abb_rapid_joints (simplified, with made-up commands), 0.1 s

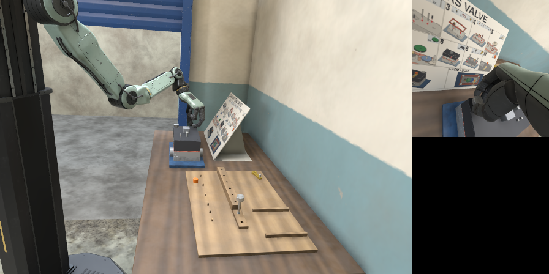R joints -71 35 71 -38 -103 80, 394 554 940, 0 1 -100, 95 -32 0, 15, tips 18 37 148, 31 71 150, 8 71 149, -14 52 67. Torso joints 703. Base. Camera 748 -782 1343, -20 92 -32, 97 23 7
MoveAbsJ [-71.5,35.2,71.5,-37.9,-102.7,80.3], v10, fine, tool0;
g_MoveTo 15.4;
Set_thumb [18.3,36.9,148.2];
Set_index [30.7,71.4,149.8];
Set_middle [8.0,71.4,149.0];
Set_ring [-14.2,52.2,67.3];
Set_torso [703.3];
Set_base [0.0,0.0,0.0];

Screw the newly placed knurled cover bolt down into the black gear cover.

MoveAbsJ [-71.6,42.5,57.9,-37.4,-108.9,97.8], v600, fine, tool0;
g_MoveTo 0.4;
Set_thumb [22.4,52.2,144.1];
Set_index [29.0,63.1,147.1];
Set_middle [7.8,65.5,146.5];
Set_ring [-14.3,52.3,67.3];
Set_base [0.0,-0.1,0.0];
